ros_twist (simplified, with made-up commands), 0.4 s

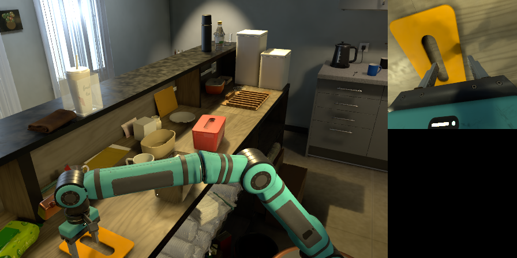R 788 517 40, 0 0 -100, 14 99 0, 69. Base. Camera 210 1043 774, 33 -84 -43, -93 -36 -2

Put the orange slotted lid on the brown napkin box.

twist: {linear: {x: 0.001, y: 0.001, z: -0.036}, angular: {x: 0.00, y: 0.00, z: 0.00}}
gripper: {position: 0.069}
cmd_vel: {linear: {x: 0.000, y: 0.000}, angular: {z: 0.000}}
